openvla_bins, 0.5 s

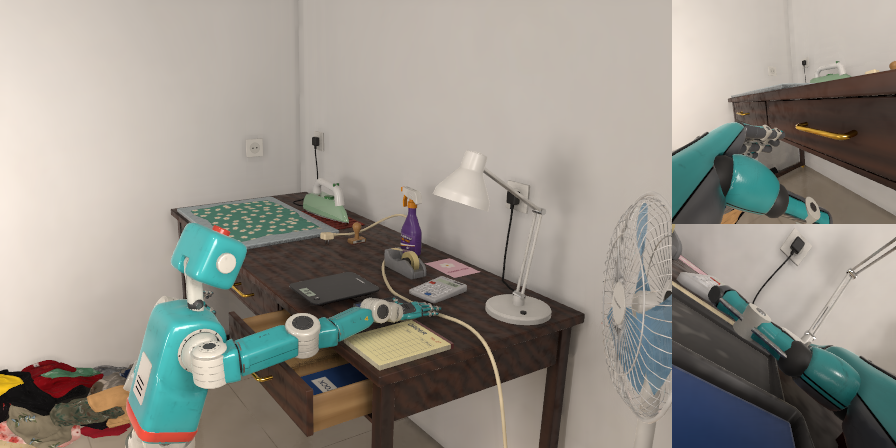R 216 254 1652, 40 63 66, 83 -56 4, 62, tips 79 12 38, 16 82 76, 3 85 79, -12 95 65, -25 81 57. L -381 243 1922, 73 34 59, 28 64 -71, 63, tips 10 8 81, 14 -69 82, 3 -70 83, -8 -70 80, -19 -69 68. Camera 832, 0 -96 -28

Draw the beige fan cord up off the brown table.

121 128 120 99 119 137 248 128 128 128 128 128 128 128 128 128 128 128 128 128 128 128 128 128 128 128 128 128 255 128 128 128 128 128 128 128 128 128 128 128 128 128 128 128
